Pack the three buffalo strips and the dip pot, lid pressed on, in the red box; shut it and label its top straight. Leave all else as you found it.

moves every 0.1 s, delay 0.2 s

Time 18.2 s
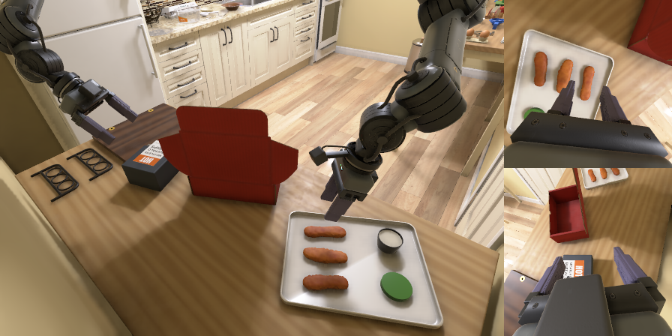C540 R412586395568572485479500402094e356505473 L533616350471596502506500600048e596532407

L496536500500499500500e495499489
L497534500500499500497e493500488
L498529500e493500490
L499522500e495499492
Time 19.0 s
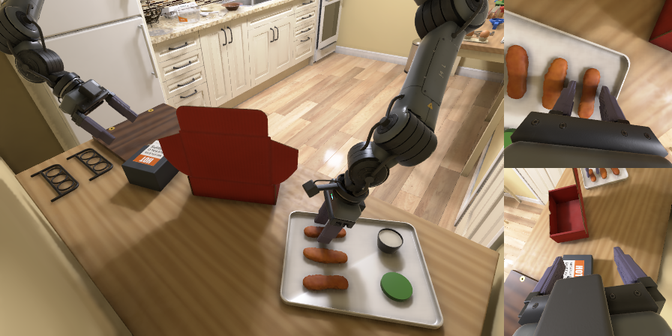C540 R412586395568572485479500402094e356505473 L531637350471596502505500600042e592532399

hold
L500500500500500500497
hold
L500500500500500500497
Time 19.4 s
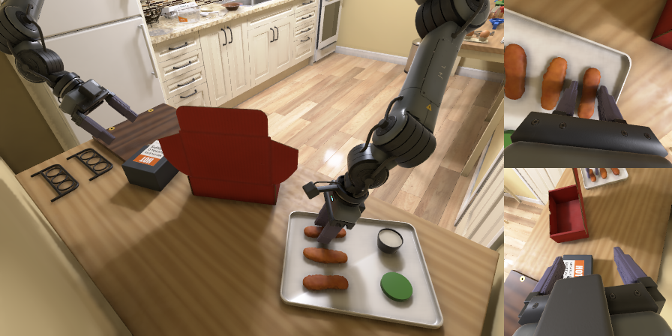C540 R412586395568572485479500402094e356505473 L531637350471596502505500600036e592532399

hold
L500500500500500500497
hold
L500500500500500500497
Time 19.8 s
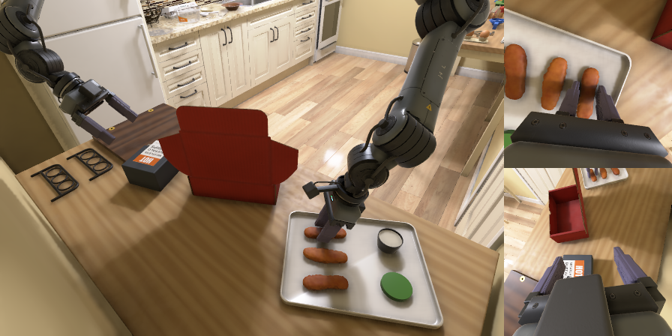C540 R412586395568572485479500402094e356505473 L531637350471596502505500600033e592532399

L500497500
L502484500499500501500e513488496
L506471501e522478495
L510466508499501501500e527476501
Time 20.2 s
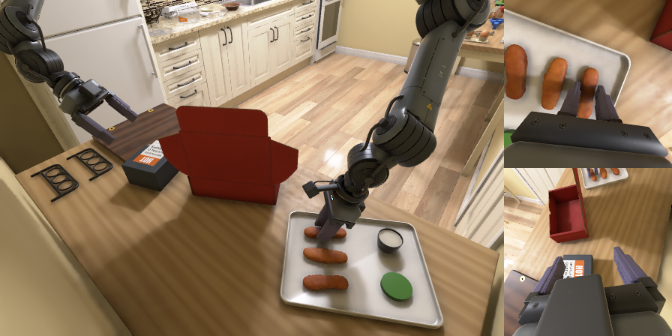C540 R412586396568572485479500402094e356505473 L531636350470596502505500600030e592531399

L511468519499502502500e530475509
L513472531499502503500e534471515
L512474539499502503500
L504478546499503503500
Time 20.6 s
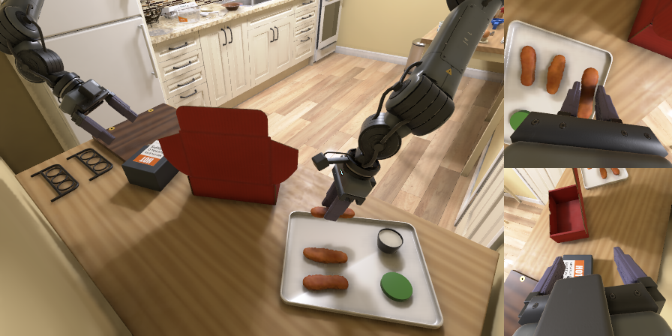C540 R412586395568572485479500402094e356505473 L536620358468595500507502600030e608518401

L495482547498503503500
L484487546498502503500
L475490543499502503500
L465493536499502503500
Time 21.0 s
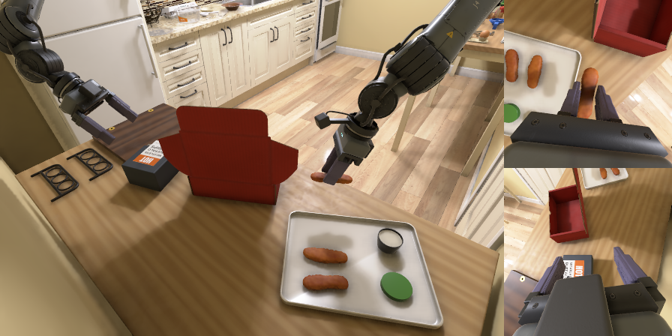C540 R412586395568572485479500402094e356505473 L536612376464593499510505599030e616507405

L457496527498503503500
L451499518498503503500
L449501510498502503500
L448503505498502503500e469542507
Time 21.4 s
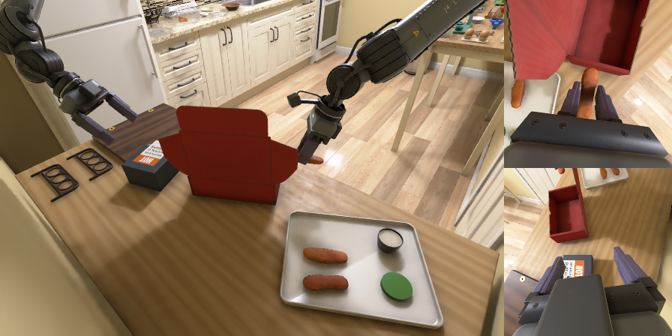C540 R412586396568572485479500402094e356505473 L520610391460592498514508599030e616512410

L448504504499503502500e465541506
L447503504499502503500
L447503504498502503500
L448503505498502502500e462525494
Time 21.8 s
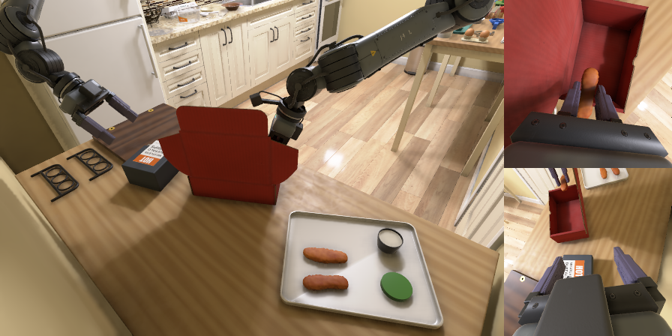C540 R412586396568572485479500402094e356505473 L497611393456590497517511598030e602530413

L448502504498502503500e462517481
L452502503498502503500e465510475
L459502503499502502500e468506476
L472501503e477503483
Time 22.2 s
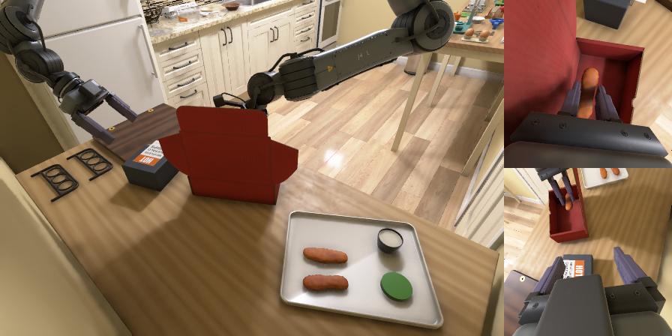C540 R412586395568572485479500402094e356505473 L471612395452588496519515597030e582542406

L485500501500500501500e488501490
L496501501e496500495
hold
L500500500
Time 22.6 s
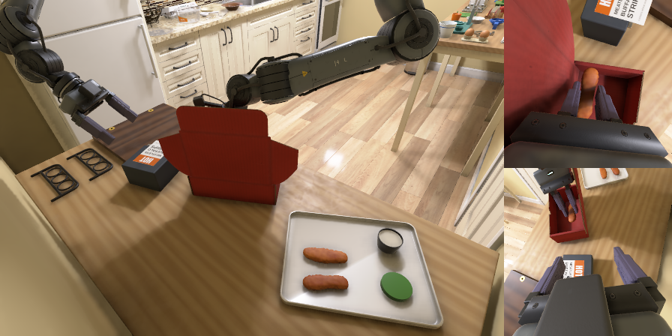C540 R412586395568572485479500402094e356505473 L463613396451587496520515597030e575543402

hold
L500502500
L500516500e497498494
L500532501e492496487
L500539499e488496485
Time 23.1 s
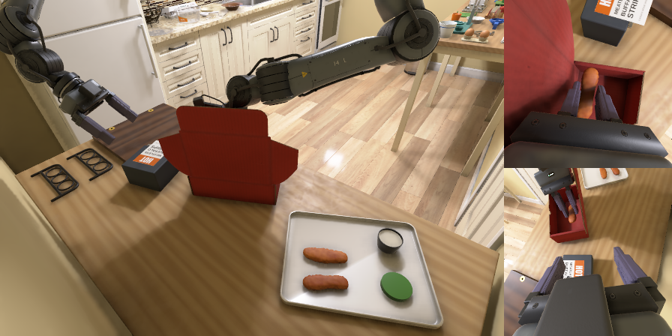C540 R412586395568572485479500402094e356505473 L462614396451587496520515597030e575543401

L500538499e486497486
L500530500e486498488
L501522500500500500511e489498491
L501513500e492498493
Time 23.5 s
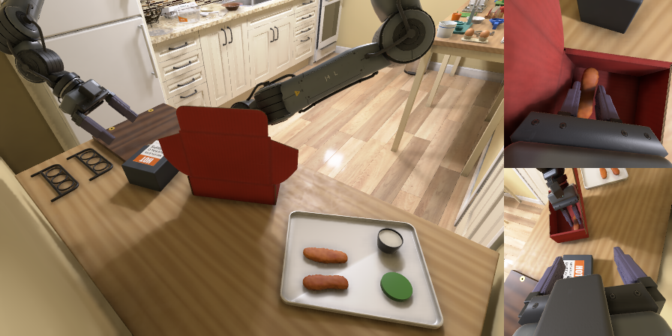C540 R412586395568572485479500402094e356505473 L462632396451587496520515597030e568541394

L500507500e495498494
hold
hold
hold
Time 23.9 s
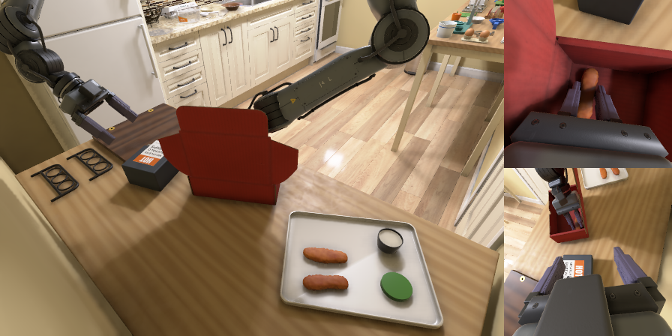C540 R412586395568572485479500402094e356505473 L462636396451587496520515597032e566541392

hold
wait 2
L500481500
L501462500
L503456499
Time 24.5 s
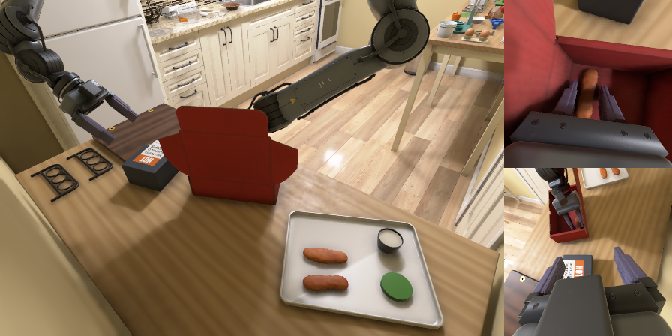C540 R412586396568572485479500402094e356505473 L462633397451587497520515597041e567540391

L506459500500500499507
L521469499500500498500
L537480496501500497500
L549489496501500496500
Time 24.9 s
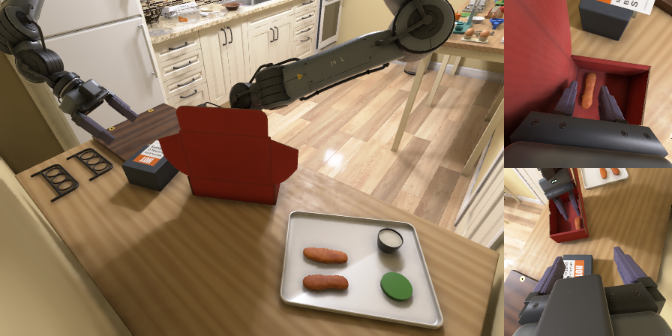C540 R412586395568572485479500402094e356505473 L467615396452588496520515597041e575534387

L552494496501500497500
L554497497502499497500
L554498497502499496500
L554497496501500496500
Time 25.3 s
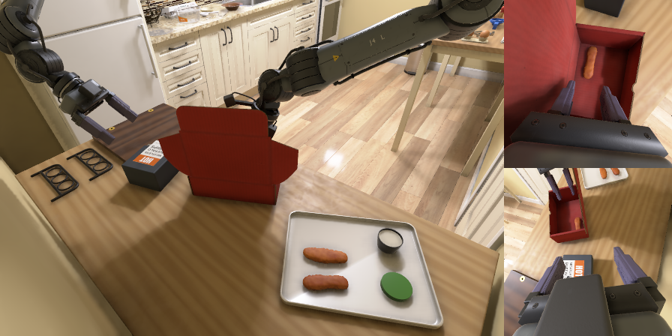C540 R412586396568572485479500402094e356505473 L490611394457590497520512597048e593522387

L554497496501500496500
L553498491502499496500
L550499485502499496500
L545501474501500496500
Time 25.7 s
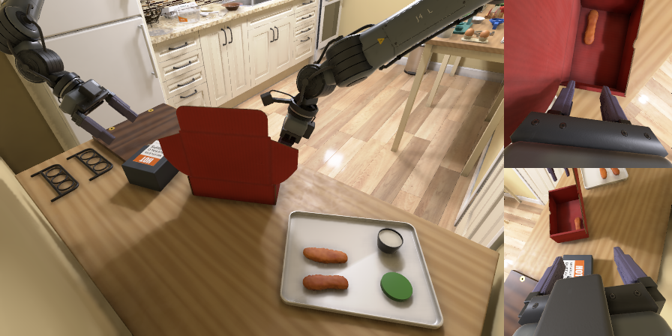C540 R412586395568572485479500402094e356505473 L511610392462592499520510597048e604512389

L537503464501500495500
L526504455502499495500
L517505450502499496500
L509506448501500496500
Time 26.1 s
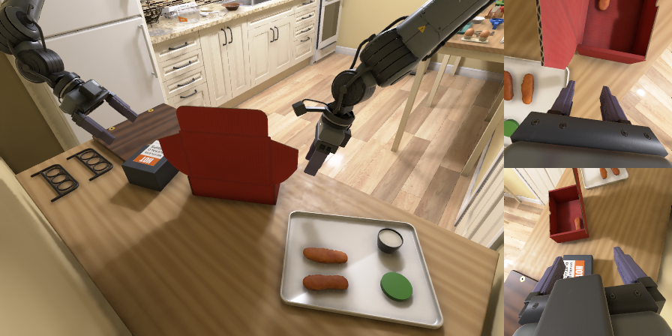C540 R412586395568572485479500402094e356505473 L530611377469595501520506598048e611500389

L503506448501500496500
L498506447501499496500
L496506448501499496500
L495505452501500496500
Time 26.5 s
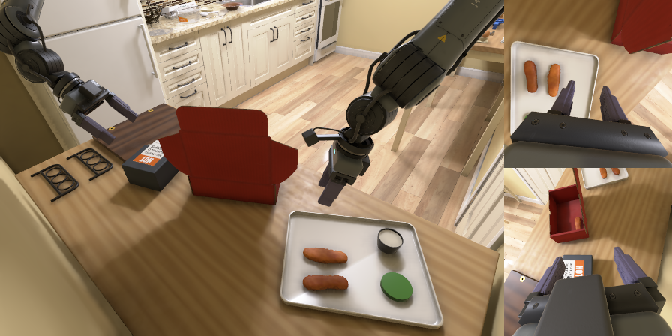C540 R412586395568572485479500402094e356505473 L532614356473596502520503598048e606503385

L496504458501500496500
L497503472
L499502485
L500501495
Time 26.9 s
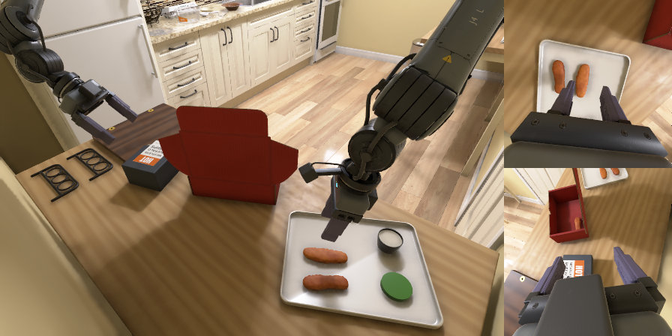C540 R412586395568572485479500402094e356505473 L530616335478598504519500598048e591509375

L500500498
hold
hold
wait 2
L499515500500499500500
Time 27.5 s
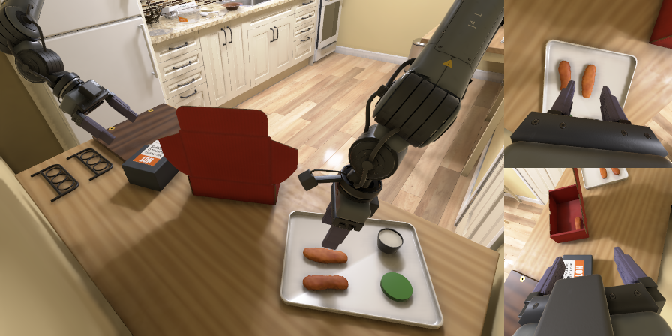C540 R412586395568572485479500402094e356505473 L530616334479598504519500598048e591509374

L498530501
L496536502
L497534500500500500497
L499529500
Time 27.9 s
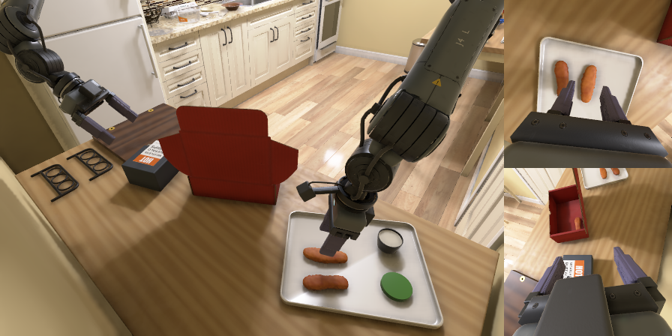C540 R412586396568572485479500402094e356505473 L529625334479598504518500598048e588512374

L499522501
L500513500500499500497
L500507500500499500497
L500503500500500500497
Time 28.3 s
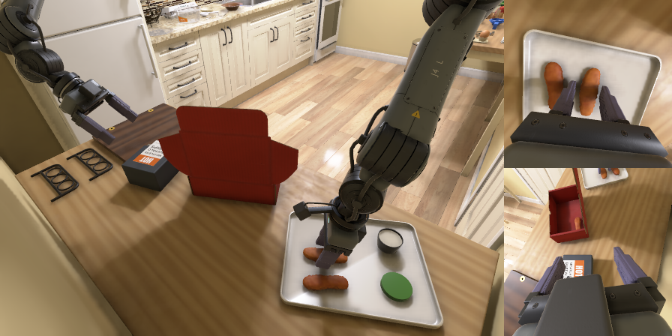C540 R412586395568572485479500402094e356505473 L529636334479598504518500598043e580519375

L500501500500500500497
L500499500500500500497
L500499500500500500497
L500500500500500500497
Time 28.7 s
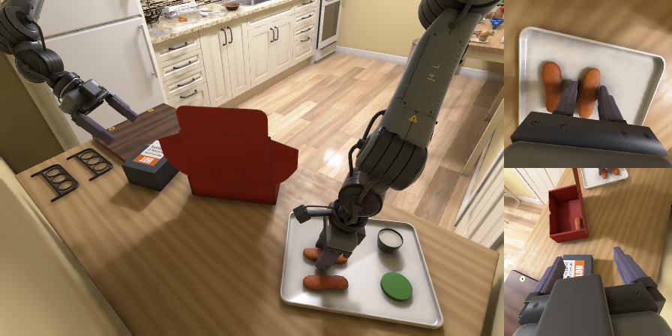C540 R412586395568572485479500402094e356505473 L529637334478598504518500598037e579520375

hold
L500500500500500500497
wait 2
L503485499499500500500
L506471500
L512468505499500500497
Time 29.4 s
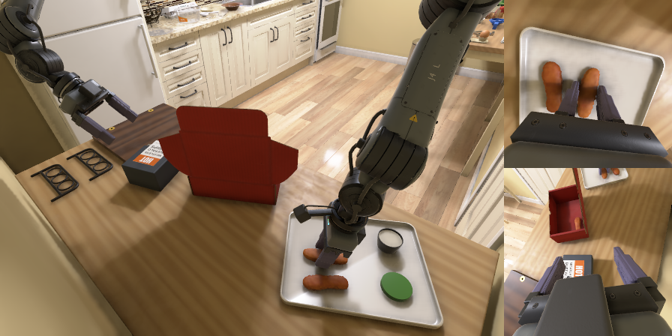C540 R412586395568572485479500402094e356505473 L529637334478598504518500598034e579520375

L516473515499500500500
L523480526499501500500
L529485534499501500500
L531487538498500500500
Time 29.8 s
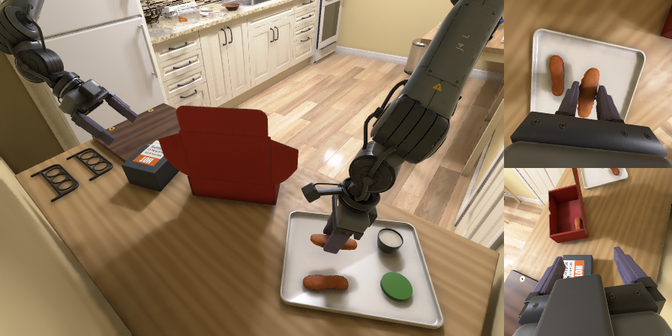C540 R412586395568572485479500402094e356505473 L533625337479598502518502598034e591512377

L530487539498500500500
L526487541
L520487543499500500500
L510488545498501500500
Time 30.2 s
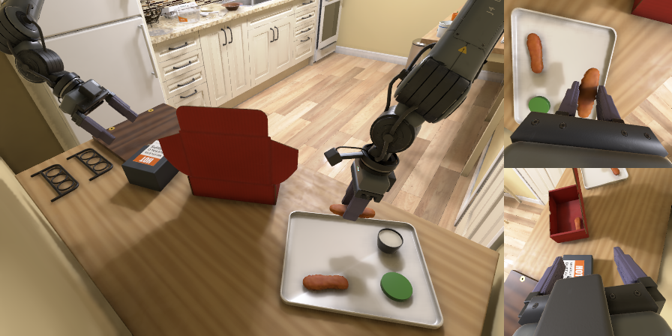C540 R412586396568572485479500402094e356505473 L546618353479598500518504598034e608501386

L499488546498501500500
L485490544498500500500
L473492539498500500500
L462496530498500500500
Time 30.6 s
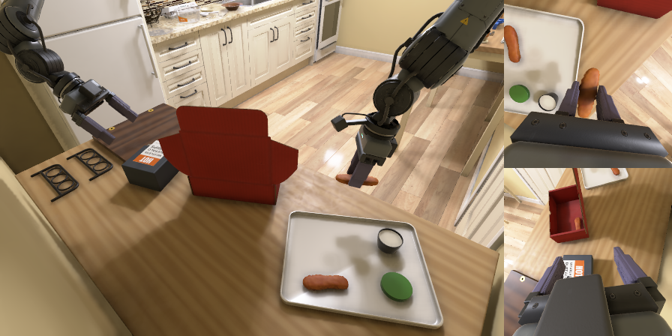C540 R412586395568572485479500402094e356505473 L551612373479598497519507598034e617491393

L455499521498501500500
L451501512498501500500
L450503506
L450504503498500500500
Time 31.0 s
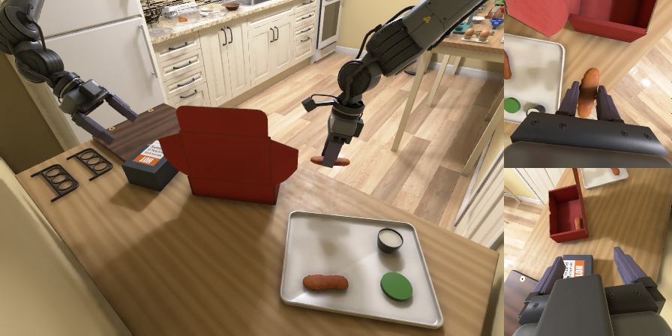C540 R412586395568572485479500402094e356505473 L533610388479598494520510597034e611502392

L449504502
L449504502498500499500
L449503502e456532487
L450504503498500500500
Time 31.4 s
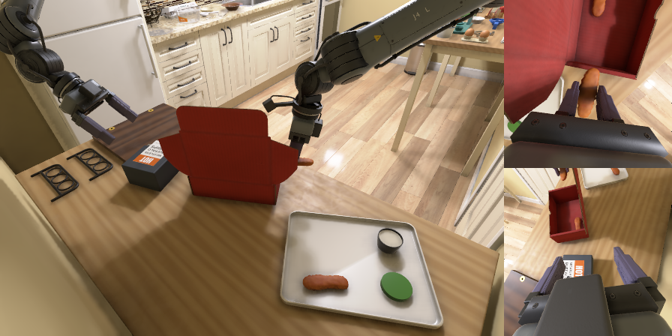C540 R412586396568572485479500402094e356505473 L514612389479597492520513597034e600515388

L454503502
L471502502
hold
hold
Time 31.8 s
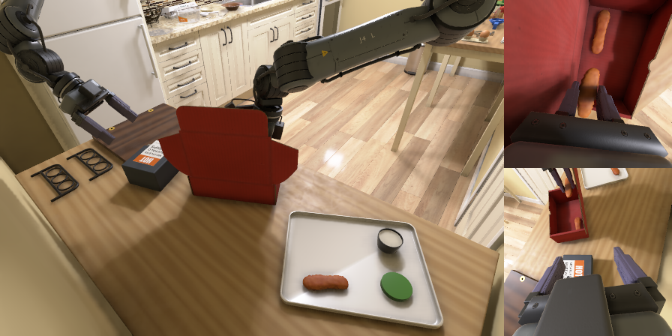C540 R412586396568572485479500402094e356505473 L490614391479597489520515597034e579529384

hold
L499500501500501500500
hold
L500509500
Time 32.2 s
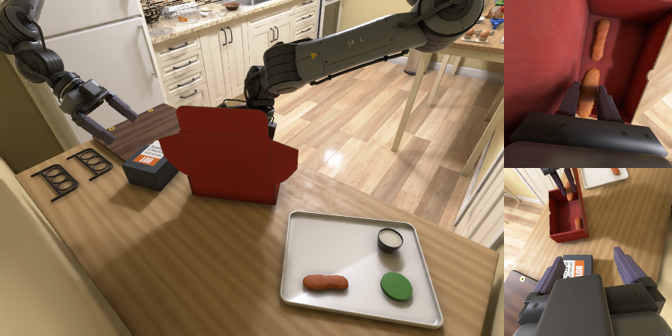C540 R412586395568572485479500402094e356505473 L490614390480597489520515597034e579529384

L501525500
L501537500
L500540500
L500534500
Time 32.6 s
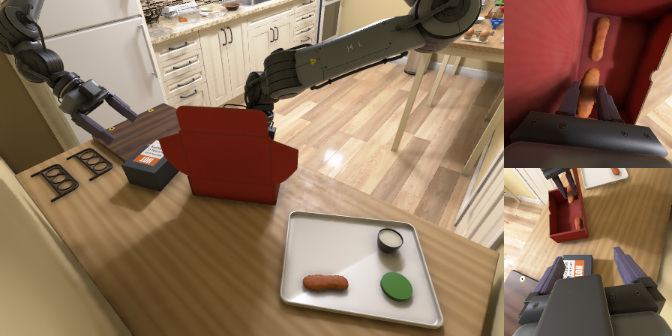C540 R412586395568572485479500402094e356505473 L489619391480597489521515597034e578530384

L500526500
L501518500499499500511
L500509500
L500504500500500500500
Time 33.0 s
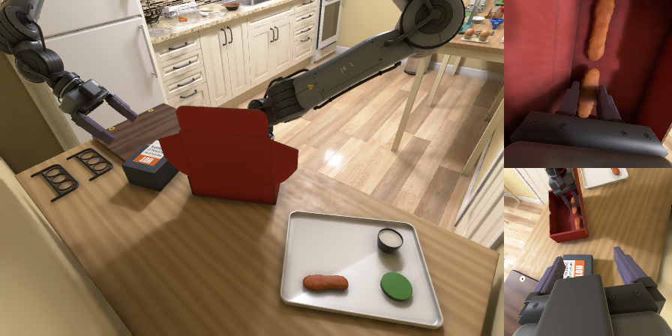C540 R412586396568572485479500402094e356505473 L490634390480597489521515597034e575533386

hold
hold
hold
hold
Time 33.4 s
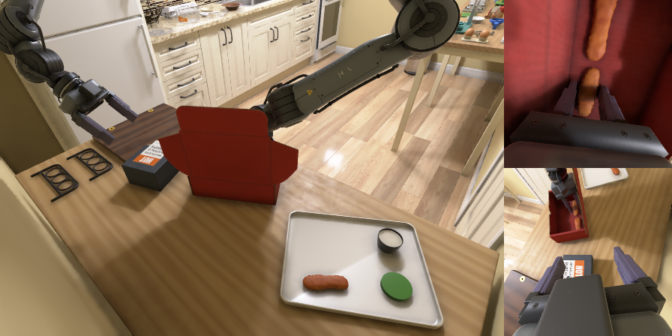C540 R412586395568572485479500402094e356505473 L490637390480597488520516597045e574534387

hold
L500481500
L501462500
L503455499
L507458500500500500503
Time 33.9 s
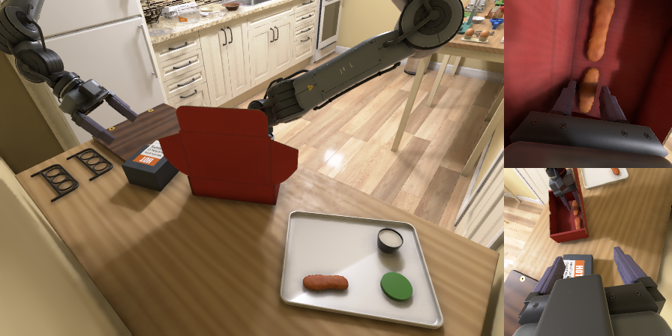C540 R412586395568572485479500402094e356505473 L490628391480597488520516597045e576532386

L521467500501499501500
L538477501502498501500
L550486502503498501500
L553491500503498501500
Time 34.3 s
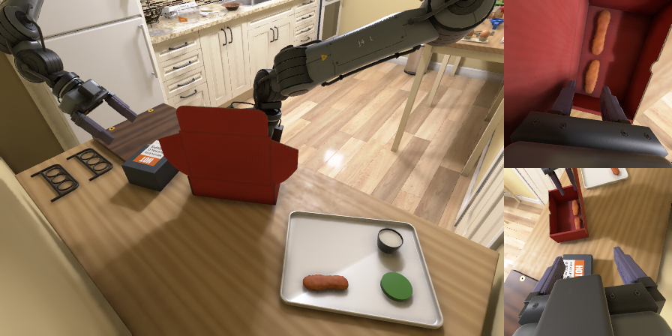C540 R412586395568572485479500402094e356505473 L496615390479597489519515597048e583527384

L553495493503498501500
L550497486503498502500
L542499472502498502500
L533502460502497502500
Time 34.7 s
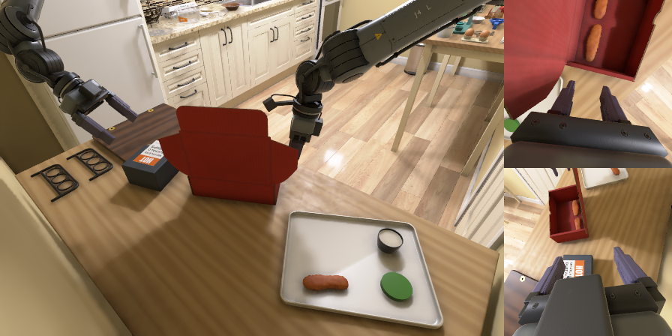C540 R412586395568572485479500402094e356505473 L522611388477597493515511598048e607507389

L521504452503497502500
L513505449503498501500
L504505447503498501500
L499504446502498502500
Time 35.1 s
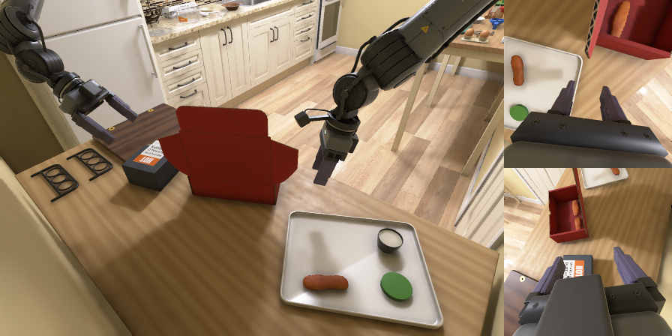C540 R412586395568572485479500402094e356505473 L532612368475597496511507599048e609501388

L496504446502498502500
L495504446502497501500
L493504446502497501500
L494504447502498501500
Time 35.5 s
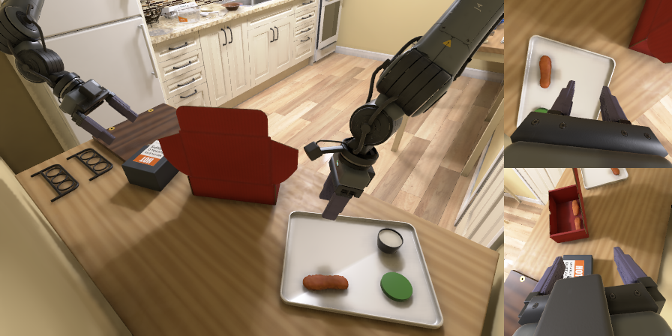C540 R412586395568572485479500402094e356505473 L531614347472596498508504600048e603504383

L494503451502498501500
L495502458502498501500
L497502471
L499502484500499500500
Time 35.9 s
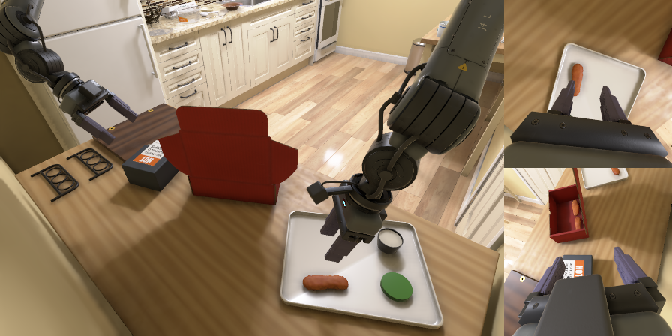C540 R412586395568572485479500402094e356505473 L528615322470595501504500600048e586510372

L500501494
hold
L501500500500500500500
hold
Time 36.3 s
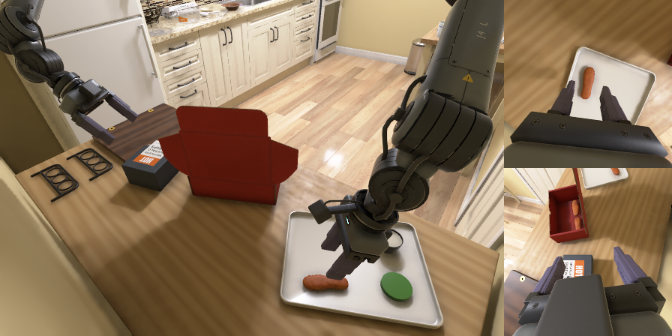C540 R412586395568572485479500402094e356505473 L528616318470595501504500600048e583510370

L500503500
L498515500500499500500
L497529500500498501500
L496535501
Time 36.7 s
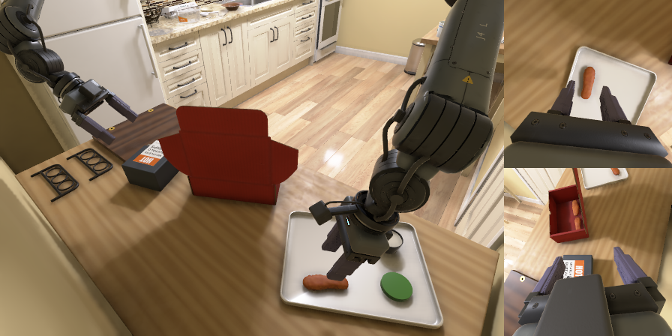C540 R412586395568572485479500402094e356505473 L528619318470595501503500600048e581512370

L497534500500499501497
L497528500
L499521500e482508499
L500513500e489503498
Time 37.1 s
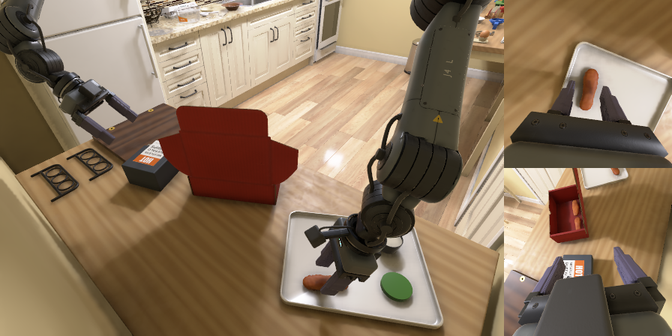C540 R412586395568572485479500402094e356505473 L526632318468595501501499600048e573518370

L500506499499499500500e495500497
L500503500500499500497e498500499
Le499500500
L500500499500500500497
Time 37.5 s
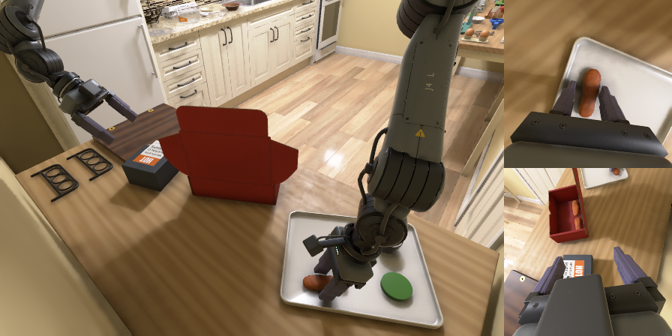C540 R412586395568572485479500402094e356505473 L526637318468595500501500600042e567520370

hold
R500500500 L500500500500500500497
hold
L500500500500500500497
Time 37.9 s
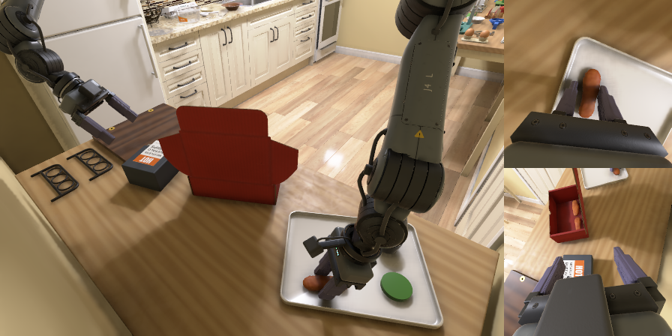C540 R412586395568572485479500402094e356505473 L526637318468595500501500600036e567520370

hold
L500500500500500500497
hold
L501497500500500500497
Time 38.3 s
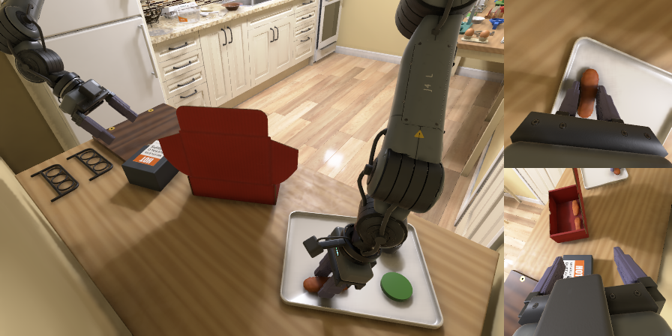C540 R412586395568572485479500402094e356505473 L526637318468595501501500600031e567520370

L503483500
L505470502500501500500
L508468512500502500500
L508474526500502500500
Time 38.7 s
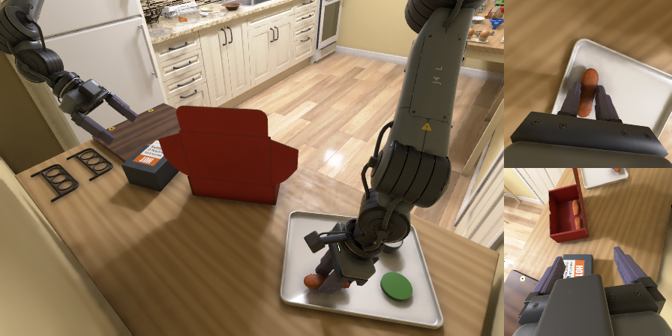C540 R412586396568572485479500402094e356505473 L527632318468595500501500600030e570518369

L509482541500502500500
L509487549500502500500
L509489554500502500500
L508489554500502500500
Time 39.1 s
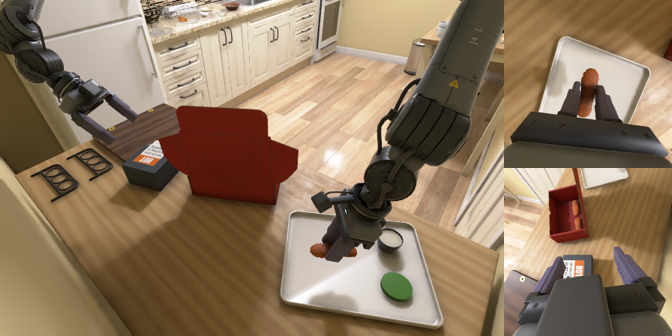C540 R412586395568572485479500402094e356505473 L531621334469595501504500600030e593508376

L507490554501502500500
L506490554501502501500
L503490554500503501500
L499490554500503500500
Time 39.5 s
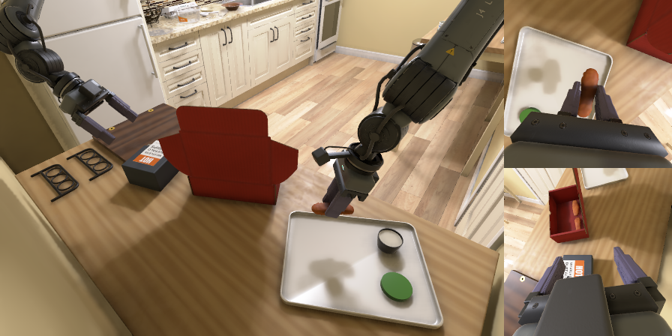C540 R412586395568572485479500402094e356505473 L535616358469595502507500600030e607502385

L493490553
L489491553501502500500
L482492551500503500500
L473494546500503500500
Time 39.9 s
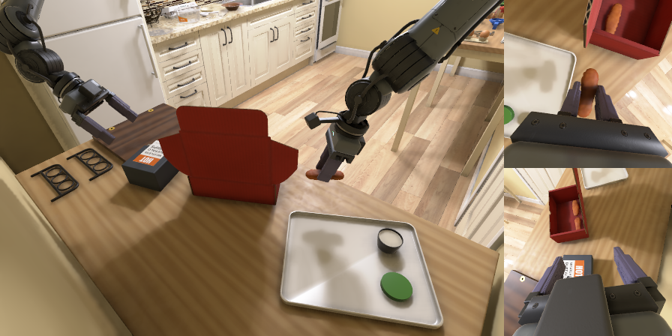C540 R412586395568572485479500402094e356505473 L533612379469595503509500600030e612498389

L463497538
L455499529500502501500
L450501520500503500500
L447503513
